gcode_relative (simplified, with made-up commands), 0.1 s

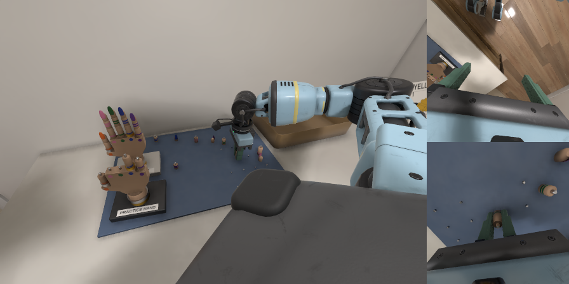R 390 -498 27, 0 0 -100, 75 -66 0, 17. L 322 173 366, 0 0 -100, 0 100 0, 110. Base. Head -52 40. Camera 177 -67 488, 47 -61 -64, -79 -61 0

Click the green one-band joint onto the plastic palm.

T1 G91 G1 X0.8 Y1.9 Z13.8 A0.0 B0.0 C0.0 S0.0
